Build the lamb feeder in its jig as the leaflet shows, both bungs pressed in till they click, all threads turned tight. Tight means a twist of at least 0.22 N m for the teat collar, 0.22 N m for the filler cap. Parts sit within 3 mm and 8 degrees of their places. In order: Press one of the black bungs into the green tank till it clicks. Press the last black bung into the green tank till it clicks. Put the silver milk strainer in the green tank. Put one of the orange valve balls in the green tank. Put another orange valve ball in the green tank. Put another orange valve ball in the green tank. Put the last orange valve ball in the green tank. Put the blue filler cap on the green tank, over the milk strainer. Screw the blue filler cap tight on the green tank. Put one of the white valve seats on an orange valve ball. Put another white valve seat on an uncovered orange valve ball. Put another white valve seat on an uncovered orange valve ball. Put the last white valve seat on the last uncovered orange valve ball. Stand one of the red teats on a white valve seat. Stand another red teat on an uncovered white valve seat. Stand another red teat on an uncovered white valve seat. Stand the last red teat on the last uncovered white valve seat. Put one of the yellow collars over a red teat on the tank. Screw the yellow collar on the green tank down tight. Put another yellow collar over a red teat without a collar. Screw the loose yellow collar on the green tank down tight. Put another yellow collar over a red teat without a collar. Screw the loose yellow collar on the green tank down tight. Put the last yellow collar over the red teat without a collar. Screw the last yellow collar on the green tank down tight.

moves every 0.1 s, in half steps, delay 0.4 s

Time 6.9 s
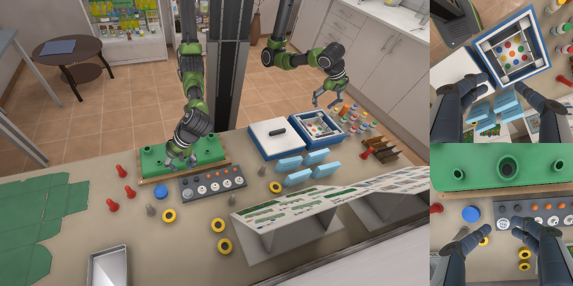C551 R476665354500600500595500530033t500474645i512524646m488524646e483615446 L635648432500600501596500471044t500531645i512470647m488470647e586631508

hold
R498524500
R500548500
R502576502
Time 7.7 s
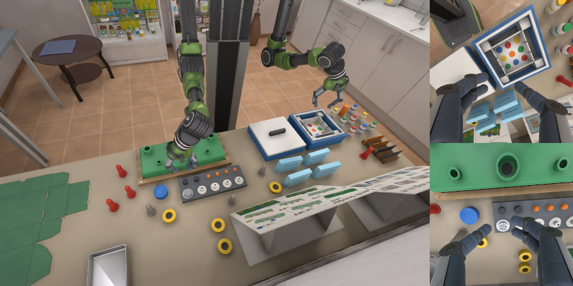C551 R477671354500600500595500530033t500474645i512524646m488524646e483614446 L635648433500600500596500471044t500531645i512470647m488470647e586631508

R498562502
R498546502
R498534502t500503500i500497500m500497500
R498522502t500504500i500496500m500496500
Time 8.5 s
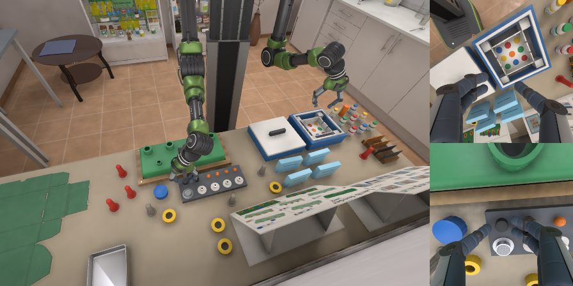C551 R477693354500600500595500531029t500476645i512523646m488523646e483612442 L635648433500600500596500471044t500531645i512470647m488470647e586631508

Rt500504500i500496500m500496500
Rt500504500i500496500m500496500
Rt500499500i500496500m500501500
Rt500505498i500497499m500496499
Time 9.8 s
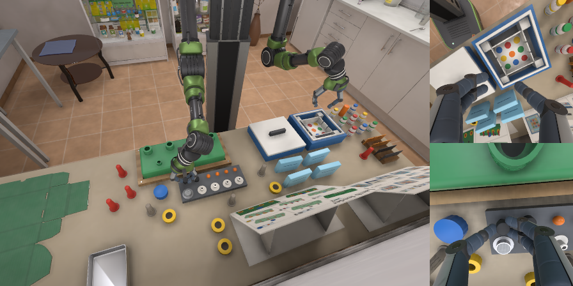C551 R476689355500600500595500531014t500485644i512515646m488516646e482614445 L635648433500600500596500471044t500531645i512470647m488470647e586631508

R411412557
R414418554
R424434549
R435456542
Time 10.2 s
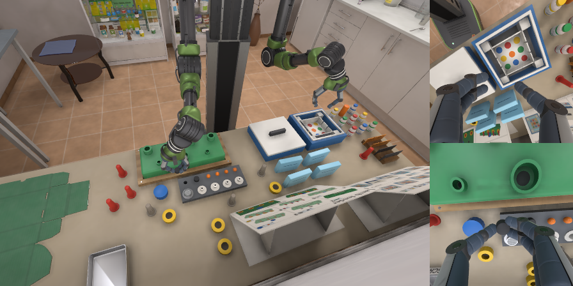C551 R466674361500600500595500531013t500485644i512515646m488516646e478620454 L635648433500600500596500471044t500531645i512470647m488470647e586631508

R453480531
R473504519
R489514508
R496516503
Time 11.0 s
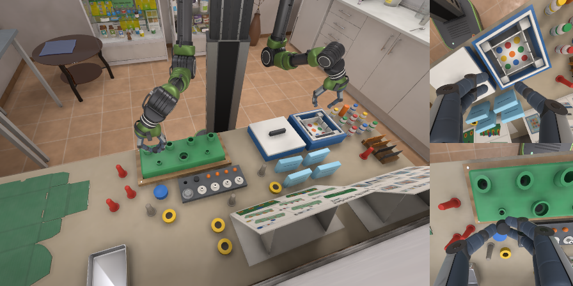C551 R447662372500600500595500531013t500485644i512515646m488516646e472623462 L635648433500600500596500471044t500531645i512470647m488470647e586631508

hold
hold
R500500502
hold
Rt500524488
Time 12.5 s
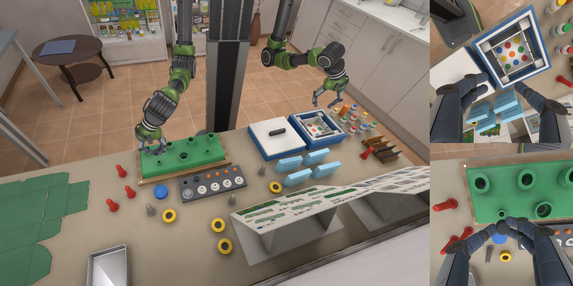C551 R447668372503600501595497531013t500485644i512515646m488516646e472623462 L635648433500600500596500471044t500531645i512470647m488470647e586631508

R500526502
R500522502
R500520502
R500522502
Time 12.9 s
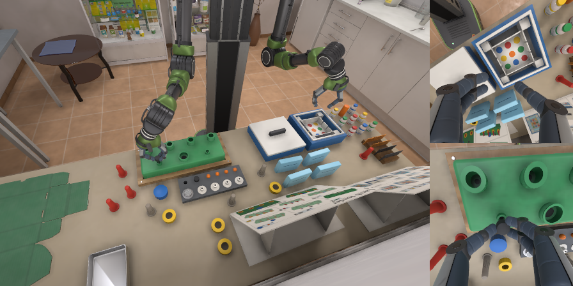C551 R447677371507600502595493531013t500485644i512515646m488516646e471623461 L635648433500600500596500471044t500531645i512470647m488470647e586631508

R500524502
R500526502
R500528502t500523489i500478491m500478490
Rt500525487i500480492m500479491
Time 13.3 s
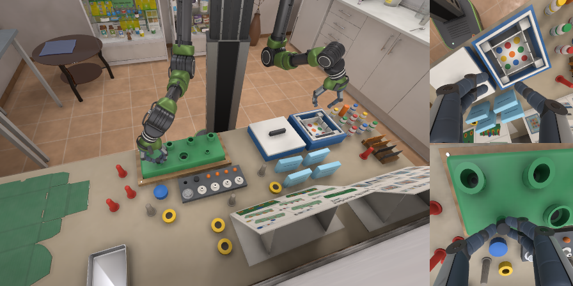C551 R447680371507600502595493531013t500485644i512515645m488516646e471623461 L635648433500600500596500471044t500531645i512470647m488470647e586631508

hold
hold
hold
R500508502
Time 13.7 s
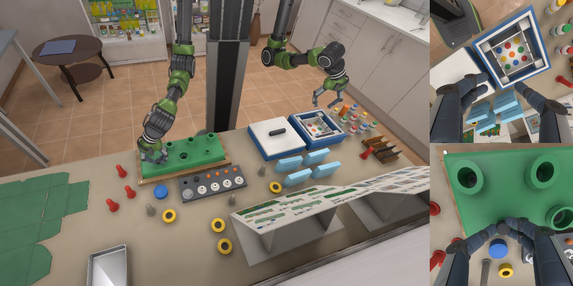C551 R447681371507600502595493531013t500486643i512515645m488516646e471623461 L635648433500600500596500471044t500531645i512470647m488470647e586631508

R501500504t500518492i500484494m500484494
R500498502t500506497i500494498m500494498
Rt500499500i500501500m500501500
Rt500498500i500502500m500502500
Rt500497500i500503500m500503500
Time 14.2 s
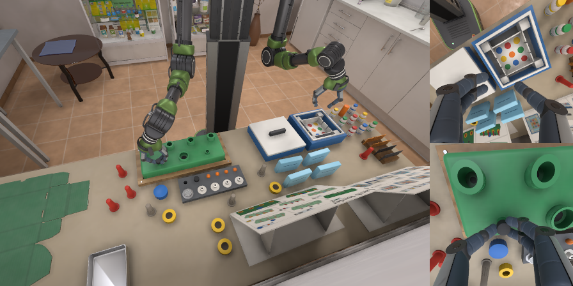C551 R447681371507600502595493531013t500486643i512515645m488516646e471623461 L635648433500600500596500471044t500531645i512470647m488470647e586631508

Rt500497500i500504500m500503500
Rt500493501i500507500m500506500
Rt500493502i500506501
hold
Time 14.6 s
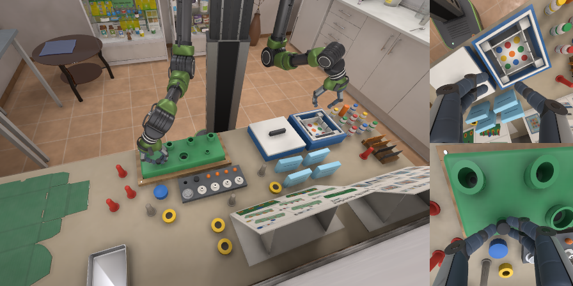C551 R447681371507600502595493531018t500483643i512518646m488518646e471623461 L635648433500600500596500471044t500531645i512470647m488470647e586631508

Rt500497501
hold
Rt500499500
hold
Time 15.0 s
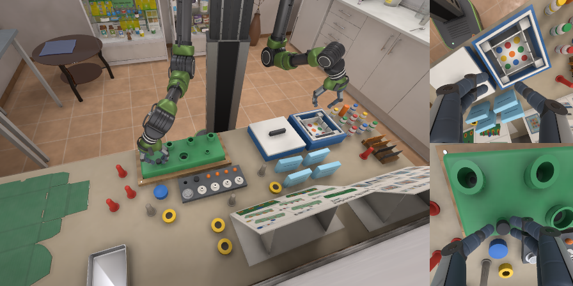C551 R447681371507600502595493531030t500477645i512524646m488524646e471623462 L635648433500600500596500471044t500531645i512470647m488470647e586631508

Rt500499500
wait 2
R502474502497500507500
R510450500496498513500
R535436494497498515500
R564438482498498509500
R595456473499498504500
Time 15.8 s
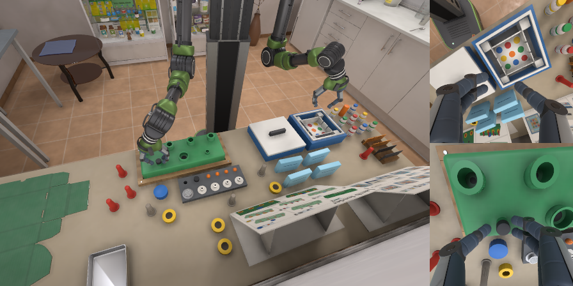C551 R447681371506600502595494531034t500474645i512525647m488525646e471623462 L635648433500600500596500471044t500531645i512470647m488470647e586631508

R614474465500496500500
R625490461
R627500460500496500500
R621504464500496500500
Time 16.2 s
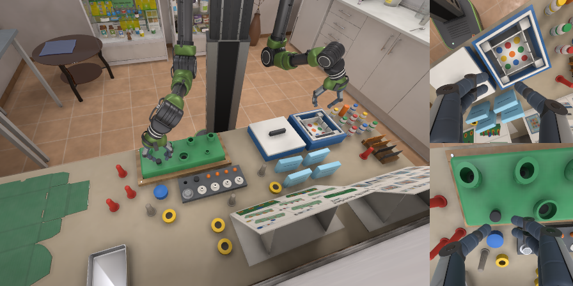C551 R455671369500600500595500532034t500474645i512525647m488525646e475623461 L635648433500600500596500471044t500531645i512470647m488470647e586631508

R610510468
R589516476
R566524482500498498500
R539526489
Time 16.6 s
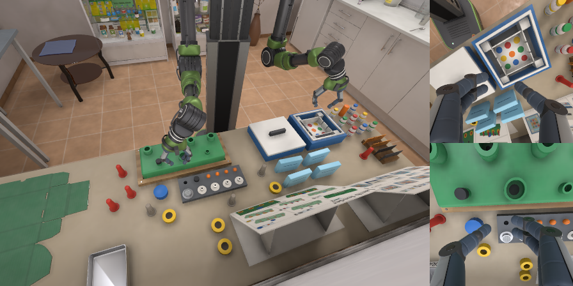C551 R476670362499600500594501534034t500474645i512525647m488525646e482620454 L635648433500600500596500471044t500531645i512470647m488470647e586631508

R517526495
R506516499
R500508502
hold
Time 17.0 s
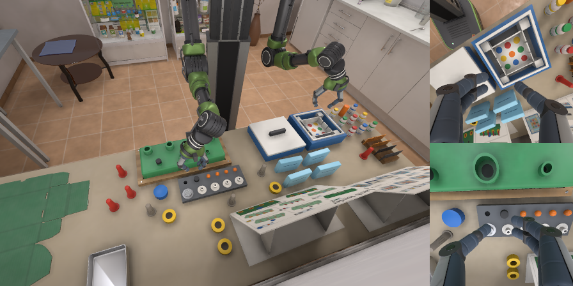C551 R488674358500600500594500535034t500474645i512525647m488525646e487616449 L635648433500600500596500471044t500531645i512470647m488470647e586631508

hold
hold
R496520501
R496542501
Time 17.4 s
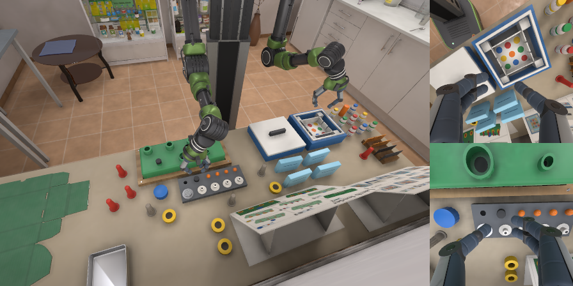C551 R489676358500600500594500535034t500474645i512525647m488525646e487616449 L635648433500600500596500471044t500531645i512470647m488470647e586631508

R494560501
R496566501
R498560500
R498552500
R500540502
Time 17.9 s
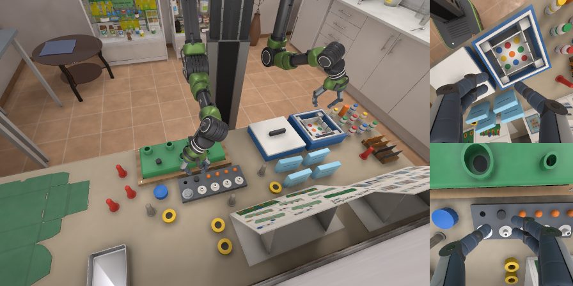C551 R489680358500600500594500535034t500474645i512525647m488525646e487615448 L635648433500600500596500471044t500531645i512470647m488470647e586631508

R498530502t500504500i500496500m500497500
R498518502i500495500m500496500
R498510502t500504500i500495500
Rt500504500i500495500m500496501
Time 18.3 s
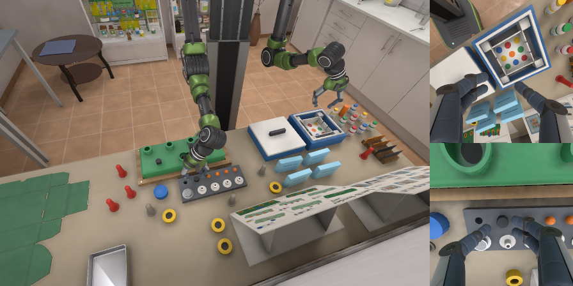C551 R489690357500600500594500535034t500474645i512525647m488525646e487614446 L635648433500600500596500471044t500531645i512470647m488470647e586631508

Rt500504500i500495500m500496500
Rt500504500i500495500m500496500
Rt500504500i500495500m500495500
Rt500504500i500495500
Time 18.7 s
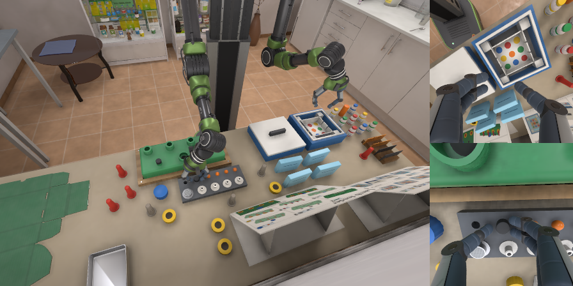C551 R489694358500600500594500535026t500478645i512520647m488521646e487614445 L635648433500600500596500471044t500531645i512470647m488470647e586631508

Rt500499500i500499500m500495500
Rt500510496i500492497m500493497
Rt500521490i500484493m500485493
R498490502t500529485i500478490m500479490
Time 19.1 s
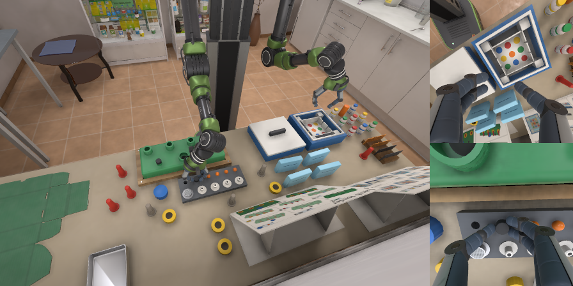C551 R489693358500600500594500535018t500482646i512516647m488517647e487614445 L635648433500600500596500471044t500531645i512470647m488470647e586631508

R498474502t500527486i500478490
R502454512t500525487
R509440527m500479490
R517430548
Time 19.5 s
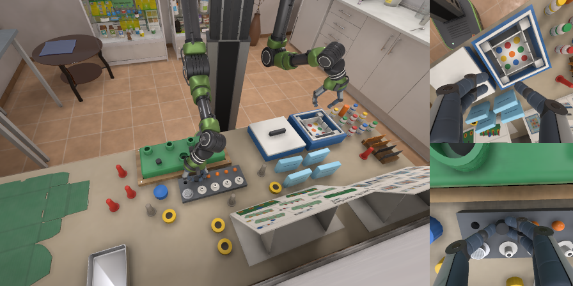C551 R489693358500600500594500535013t500484644i512514646m488515646e487614445 L635648433500600500596500471044t500531645i512470647m488470647e586631508

R524424567
R529420582
R533418592
R533422594
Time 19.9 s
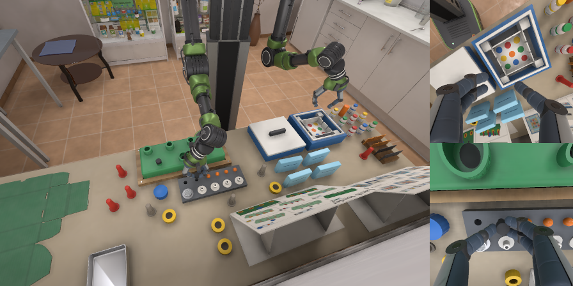C551 R490685361500600500594500535013t500485644i512514646m488515646e487617451 L635648433500600500596500471044t500531645i512470647m488470647e586631508

R533430590
R529446580
R525466569
R517488550
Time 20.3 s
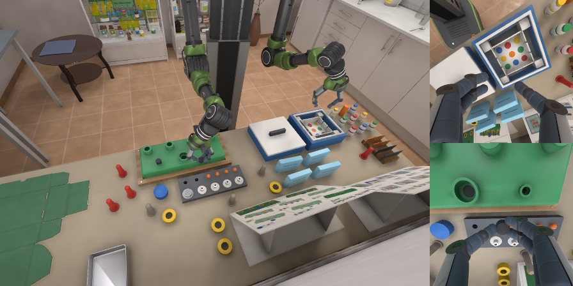C551 R495672374500600499594500535013t500485644i512514646m488515646e486624464 L635648433500600500596500471044t500531645i512470647m488470647e586631508

R509508529
R504516513
R501518506
hold
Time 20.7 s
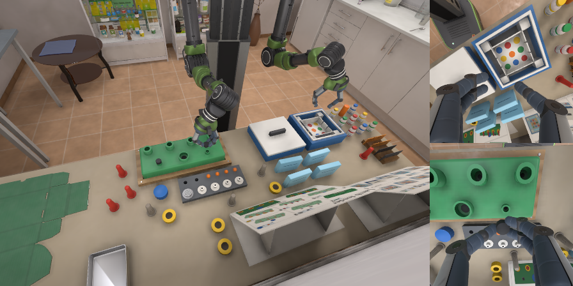C551 R499665386500600499594500535013t500485644i512514646m488515646e486626472 L635648433500600500596500471044t500531645i512470647m488470647e586631508

R498506502
hold
hold
hold
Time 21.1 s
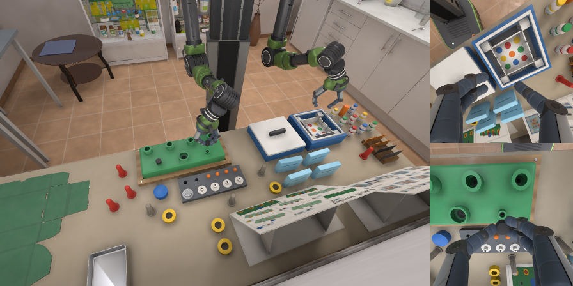C551 R500668387500600500594500535013t500485644i512514646m488515646e486627473 L635648433500600500596500471044t500531645i512470647m488470647e586631508

R498522502502500498500t500524488i500477489m500478490
R498544502501500494500
R498556502502500491500
R498552502502500491500
R498540502
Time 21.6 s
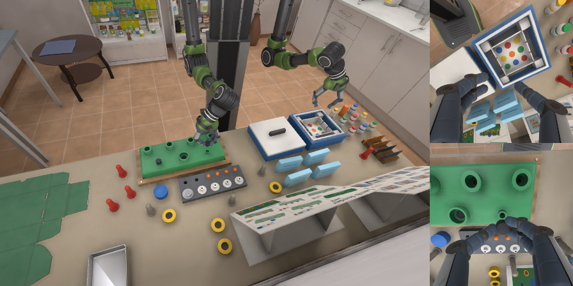C551 R500669387500600500594500535013t500485644i512514646m488515646e486627473 L635648433500600500596500471044t500531645i512470647m488470647e586631508

R498530500
R498522502
R498520502
R498522502
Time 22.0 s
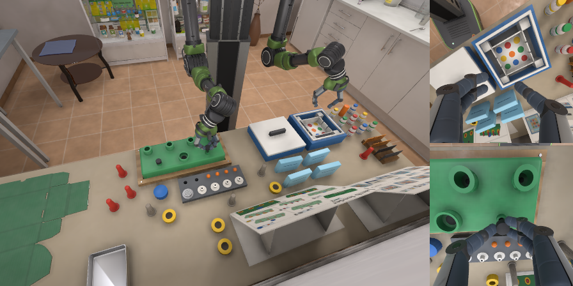C551 R500677388505600502594495535013t500485644i512514646m488515646e485627474 L635648433500600500596500471044t500531645i512470647m488470647e586631508

R498524502
R498526502
R498526502t500525487i500478490m500479491
R498520502
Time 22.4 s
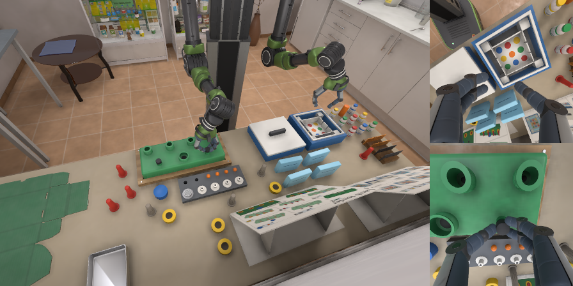C551 R500680387505600501593495535013t500485644i512514646m488515646e485627474 L635648433500600500596500471044t500531645i512470647m488470647e586631508

hold
hold
R498508502
R498500502t500519491i500483493m500484493
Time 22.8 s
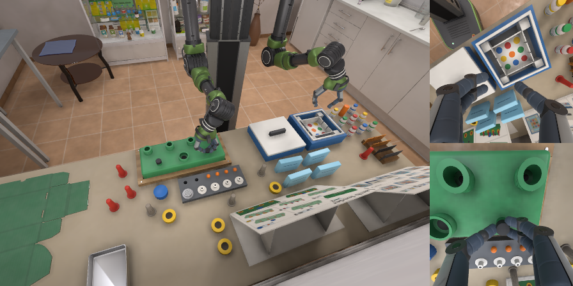C551 R500681387505600501594495535013t500485643i512514646m488515646e485627474 L635648433500600500596500471044t500531645i512470647m488470647e586631508

R498498502t500507497i500494498m500494498
Rt500499500i500501500m500501500
Rt500498500i500502500m500502500
Rt500497500i500503500m500502500
Rt500496500i500503500m500503500
Rt500492501i500508500m500507500
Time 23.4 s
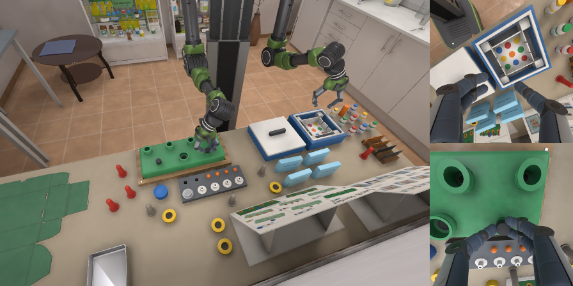C551 R500681387505600502593494535014t500484643i512515646m488516646e485627474 L635649433500600500596500471044t500531645i512470647m488470647e586631508

Rm500507500
Rt500496501m500505500
Rt500498501
hold
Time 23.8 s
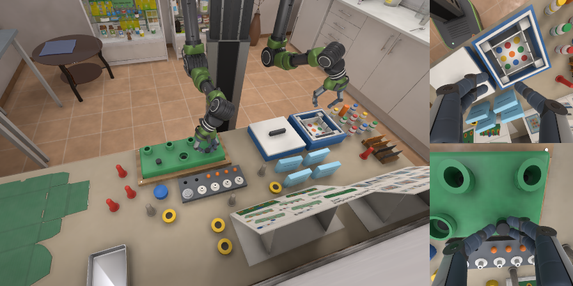C551 R500681387505600502593495535022t500480644i512519646m488519646e485627474 L635648433500600500596500471044t500531645i512470647m488470647e586631508

hold
R500476502497492505500t500495500i500505500m500504500
R497454496496484509500
R490438477496474509500
R479438451497468507500
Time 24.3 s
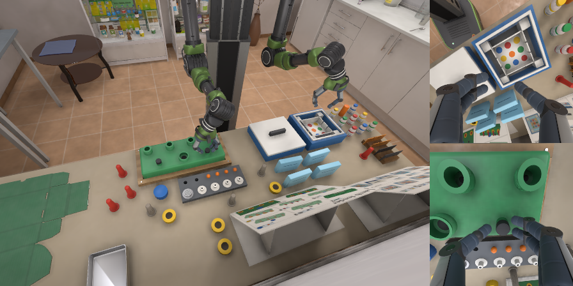C551 R500681387505600502593495535034t500474645i512525646m488525646e485627474 L635648433500600500596500471044t500531645i512470647m488470647e586631508

R465454421498464502500
R457470400500460502500
R451488389500460500500
R450496385500458500500
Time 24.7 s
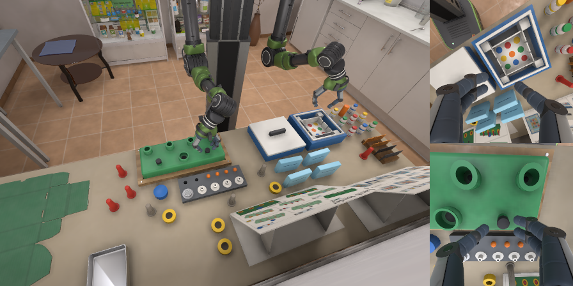C551 R499674386501600500590499544043t500470645i512529646m488529646e485627473 L635648433500600500596500471044t500531645i512470647m488470647e586631508

R450500385498458500500
R451500387498458500500
R454504395496462501500
R458508406498466498500
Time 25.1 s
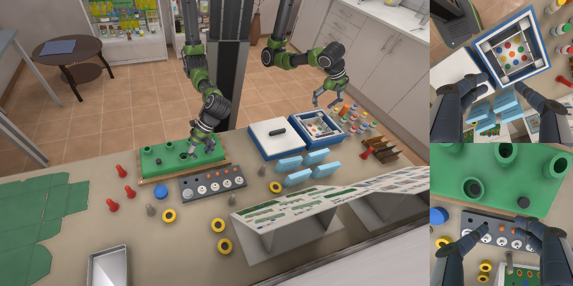C551 R493670369500600501578499563043t500469645i512530646m488529646e485623461 L635648433500600500596500471044t500531645i512470647m488470647e586631508

R466518425498470498500
R475524444498476498500
R486526468498484500500
R494524487
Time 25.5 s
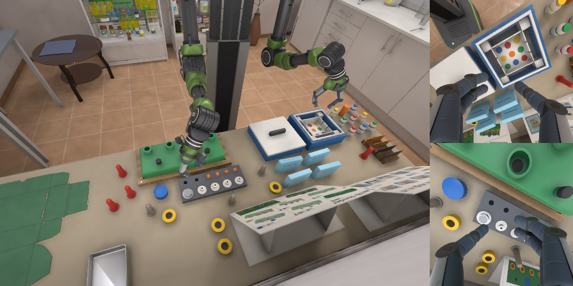C551 R485670351500600501562499579043t500469645i512530646m488529646e483616448 L635648433500600500596500471044t500531645i512470647m488470647e586631508

R498516498
hold
hold
hold
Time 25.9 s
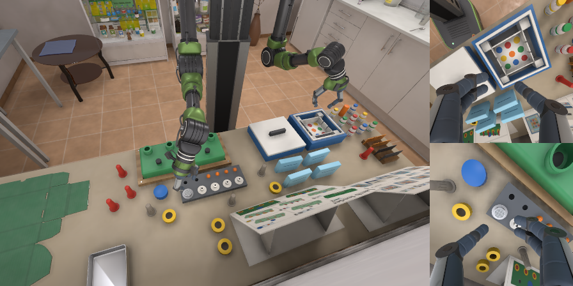C551 R481674341500600501551499586043t500469645i512530646m488529646e482612442 L635648433500600500596500471044t500531645i512470647m488470647e586631508

R498522502
R498544502
R498560502
R498564502
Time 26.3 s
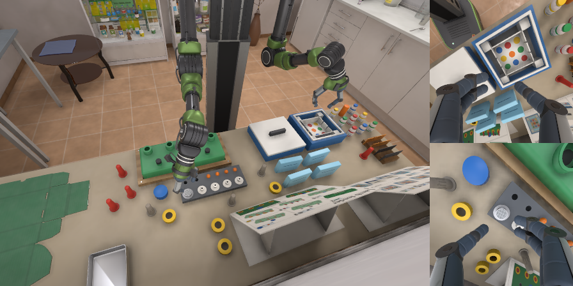C551 R481676341500600500550500586043t500469645i512530646m488529646e482612442 L635648433500600500596500471044t500531645i512470647m488470647e586631508

R500560500
R498552502
R500540502
R500530502t500504500i500496500m500497500
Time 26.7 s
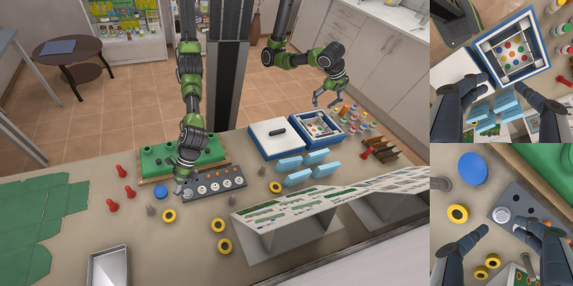C551 R481683341500600501550500586043t500469645i512530646m488529646e482611440 L635648433500600500596500471044t500531645i512470647m488470647e586631508

R500518502m500496500
R499510504t500504500i500496500
Rt500504500i500496500m500496500
Rt500504500i500496500m500496500
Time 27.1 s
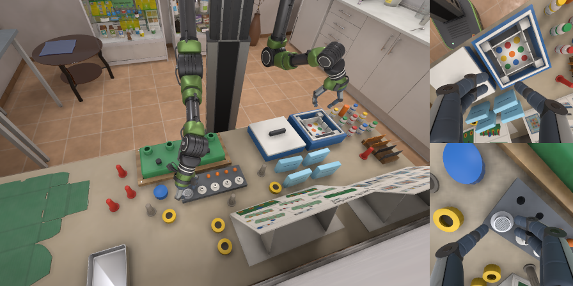C551 R481691341500600501550500586043t500469645i512530646m488529646e482609438 L635648433500600500596500471044t500531645i512470647m488470647e586631508

Rt500504500i500496500m500496500
Rt500504500i500496500m500499500
Rt500504500i500499500m500501500
Rt500503499i500498499m500498499
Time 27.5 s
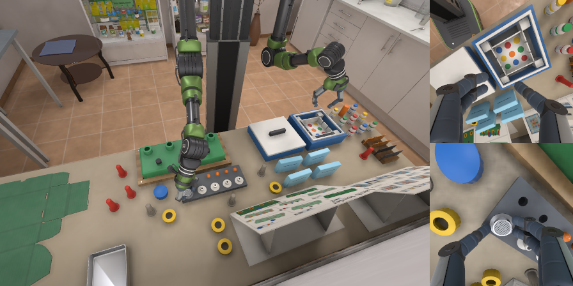C551 R481693341500600500550500586033t500475645i512525646m488525646e482608437 L635648433500600500596500471044t500531645i512470647m488470647e586631508

Rt500506498i500495499m500494499
Rt500509497i500491498m500491498
R500488502t500509497
R500470502
R498450513
R494434536
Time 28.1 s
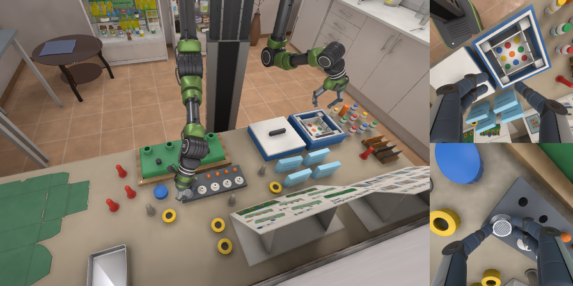C551 R481693341500600500550500586028t500478645i512523647m488524646e482608437 L635648433500600500596500471044t500531645i512470647m488470647e586631508

R488426565
R484422592
R482420611
R479422620
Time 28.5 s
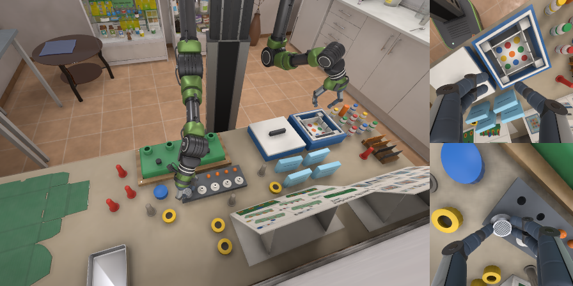C551 R481689341500600500550500586028t500479645i512523647m488524647e481612442 L635648433500600500596500471044t500531645i512470647m488470647e586631508

R479426620
R480434615
R484448603
R486468588
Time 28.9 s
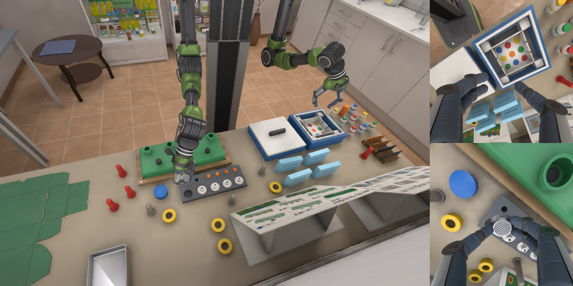C551 R478676356500600499550501586027t500479645i512523647m488524647e479623460 L635648433500600500596500471044t500531645i512470647m488470647e586631508

R490490565
R493508538
R497514517
hold
